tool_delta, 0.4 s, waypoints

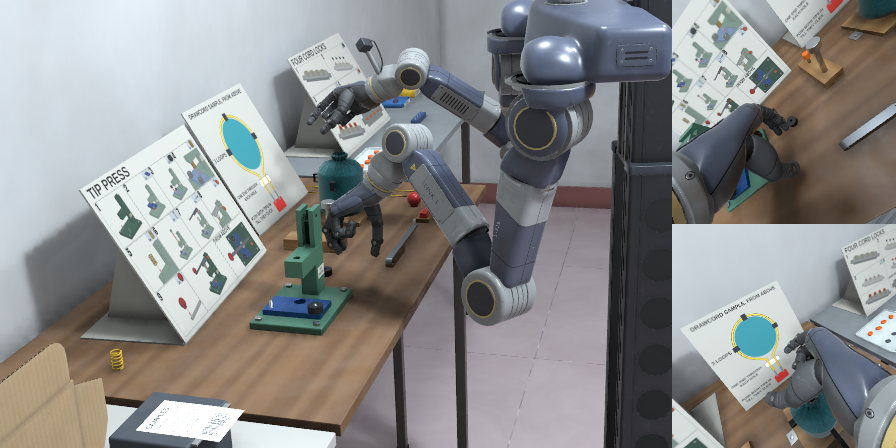R -68 503 2073, -74 62 -27, -35 0 94, 48, tips 15 4 124, 15 90 125, 7 44 74, -10 40 66, -22 39 59. L -1 647 1701, 0 100 -1, 90 0 -44, 53, tips 15 -13 125, 23 -81 126, 7 -81 126, -10 -40 66, -22 -39 59. Base. Camera 714, -2 33 94, 100 6 0

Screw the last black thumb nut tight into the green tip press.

R500500500500500500499t500499500i500500500m500500499r500500500l501500500 L511443511501501509501t500501500i500500500m500500500r500500500l501500500
